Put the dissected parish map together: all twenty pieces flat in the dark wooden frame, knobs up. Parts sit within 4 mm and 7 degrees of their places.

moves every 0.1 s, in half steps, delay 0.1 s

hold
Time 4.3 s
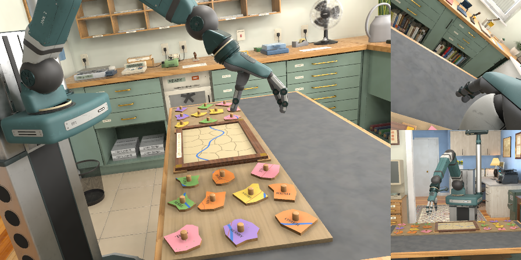C520 R533558430500600500594500467096t515488623i521606624m504606625e433460461

B497500500
B491500500
B487500500
hold
hold
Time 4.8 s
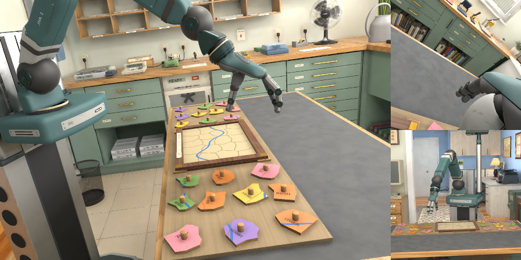C520 R529557431500600500594500467096t515488623i521606624m504606625e430460461

hold
hold
hold
hold
hold
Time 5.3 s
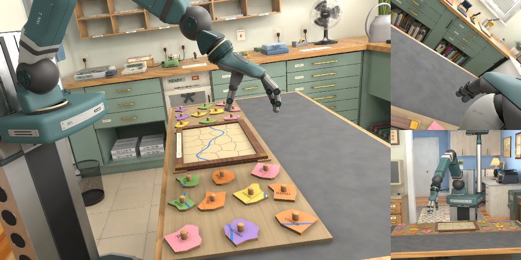C520 R529558431500600500594500467096t515488623i521606624m504606625e429460462

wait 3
Ri501500500
Ri502500500m501500500
Rm502500500
Rm502500500
hold
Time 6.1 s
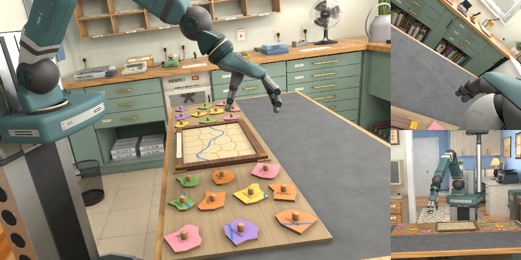C520 R529558431500600500594500467096t515488623i523605624m505606625e429460462

Ri501500500
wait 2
R491502520500498500500t500510501i500486501m500489500
R482506543500494500500t500511501i500485501m500488500
R473510569500490500500t500514501i500488500m500488500
R466514588500486500500t500512500i500489500m500488500
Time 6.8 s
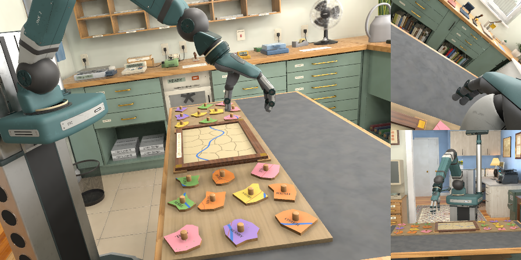C520 R527558437500600500595500470081t515498624i524592626m506596625e428458463

R463514598500484500500t500512500i500488500m500488500
R461514602500482500500t500511500i500488500m500488500
R461514604500482502500t500511500i500488500m500488500
R461514606502480502500t500510500i500488500m500488500
R461514608502480500500t500509500i500488500m500488500
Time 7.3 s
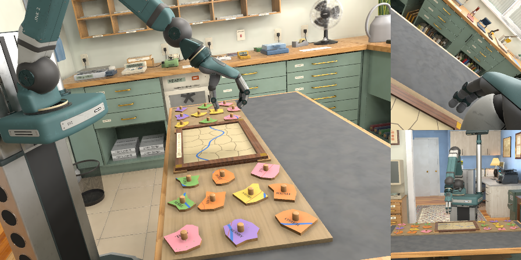C520 R517562462500600500599500485045t515515625i524574626m506577625e421453471

R461514608502480500500t500510500m500488500
R461516608502478502500t500510500i500494500m500493500
R461514608500476502500t500510500i500496500m500494500
R461514608500476500500t500502499i500497499m500498499
R459516608502476500500t500502499i500497499m500496499
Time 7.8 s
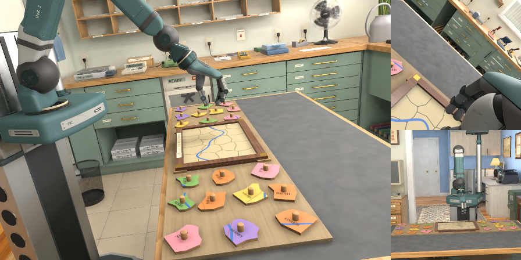C520 R506566488500600500600500505018t515530625i524562626m506563626e416450479

R459516608502476500500t500502500i500499500m500499500
R461514610502476502500t500504500i500499500m500499500
R461514610502474502500
R459516610502474500500t500501500m500499500
R457516610502474500500i500501500m501500500
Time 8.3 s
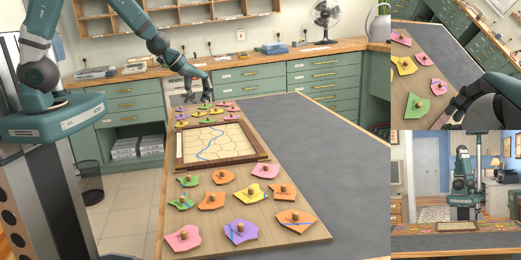C520 R495570514500600500596500526013t515533624i524560625m506561625e414450487

R457514610502474500500
R459514610500474500500
R459514610500474502500
R459510610500474502500m499500500
R457506610502474500500
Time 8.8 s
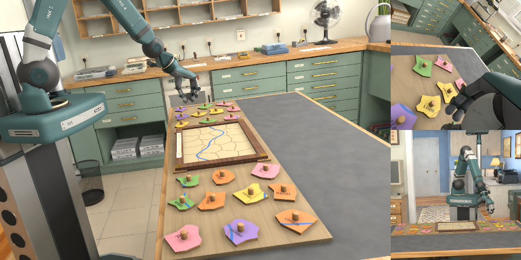C520 R485574540499600500588501548013t515532624i524561625m507561625e414451496

R455502610502474500500
R457502610502476500500
R459504606502478500500
R463510596502480500500
R472518574500486500500
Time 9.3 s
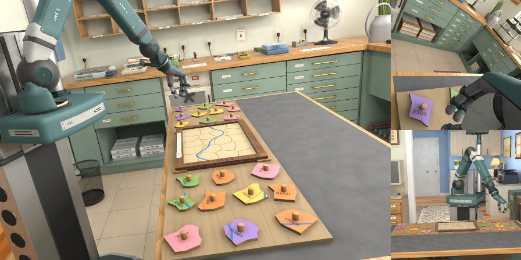C520 R474575567500600500575500566013t515532624i524561625m506561625e413454506

R480524547500490500500
R489518525
R495506510
hold
hold
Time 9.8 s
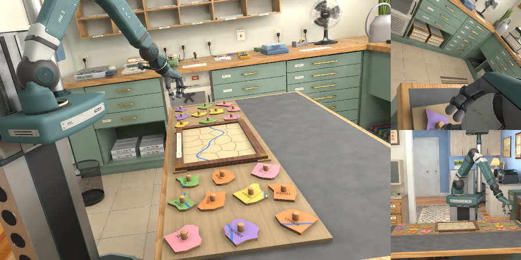C520 R471578575499600500571500570013t515532624i524561625m506561625e414457512

R506514504
R510530503
R514544505
R514548503498498498500t500504500i500496500m500496500
R510542501
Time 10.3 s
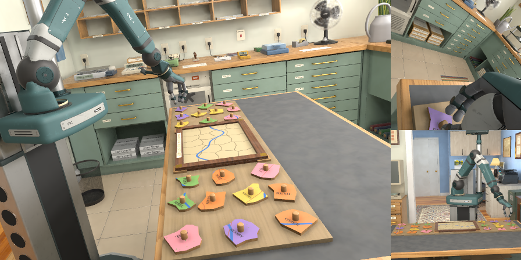C520 R473585576499600500571500570013t515533624i524561625m506561625e418460516

R502530500t500504500i500496500m500496500
R500516500t500504500i500496500m500495500
Rt500499500i500496500m501500500
Rt500501500i499500500m500500499
Rt500504499i499500500m500499499
hold
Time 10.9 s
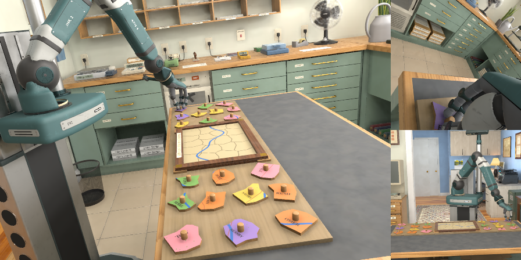C520 R474591576500600500570500571006t515536625i524556625m506557625e421464519

R500496500t500505498i500499499
R500476500t500504499i500498499m500497499
R502456494500502500500
R514456461500508500500
R528468424500516500500
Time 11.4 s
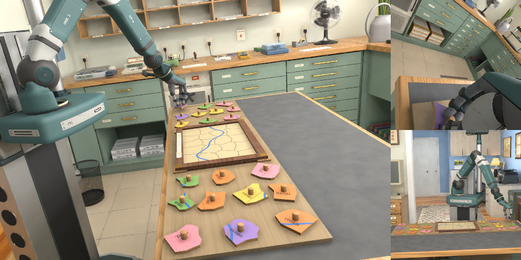C520 R474585575500600500571500570004t515537624i524556625m506557625e419462517

R537484402500522500500
R539494394500524500500
R541500390500526500500
R542500388500526500500
R544500386498526500500
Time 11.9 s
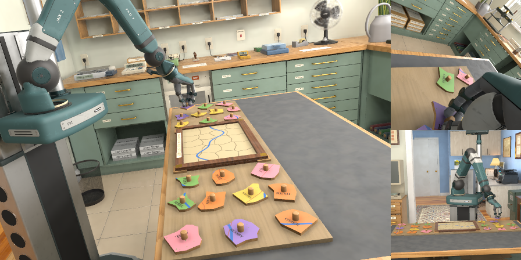C520 R483582550500600501584500554004t515537625i524556625m506557625e420457505

R544500386498526500500
R544502386498528500500
R544502384500528500500
R544500384500528500500
R542500384498526500500
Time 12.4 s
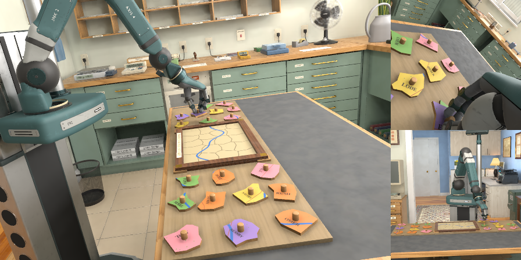C520 R494582523500600501595500532004t515537625i524556625m506557625e423455495

R542500384498526500500
R544500384500526500500
R542500384500526498500
R542500384500526498500
R542500384498524500500
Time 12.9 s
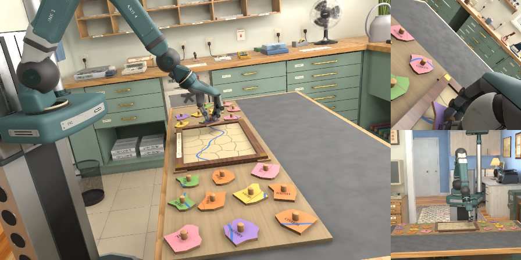C520 R506582495500600501600500509004t515537625i524556625m506557625e427456484

R542500384498524500500
R542500384500524500500
R540500384500524500500
R540500384498522500500
R540500386498520498500
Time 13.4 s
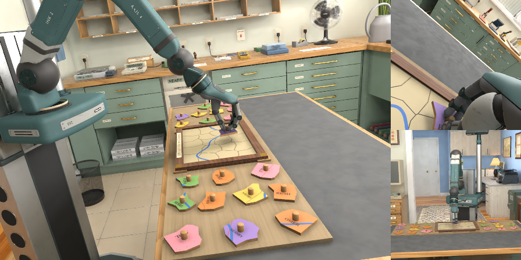C520 R517582467499600501599501488004t515537625i524556625m506557625e433460474

R537504394498518498500
R531510406500516500500
R523518433500510500500
R512524461498506498500
R503518484
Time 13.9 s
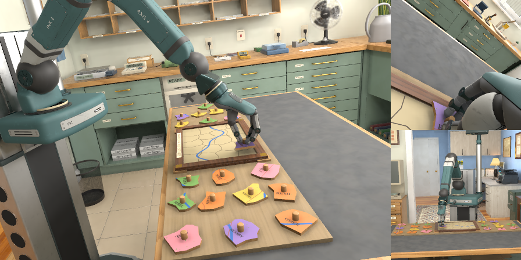C520 R525585445499600501597501475004t515537625i524556625m506557625e438466464

hold
hold
R500498498500500500500
hold
R500500500
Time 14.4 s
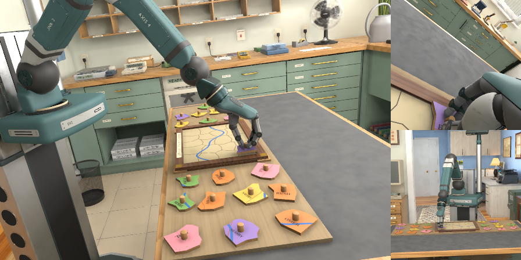C520 R526586444500600500597500474004t515537625i524556625m506557625e440468463

hold
R498502500502502500500
R496502498504504500500
R498504498502504500500
R500506498
R500510500
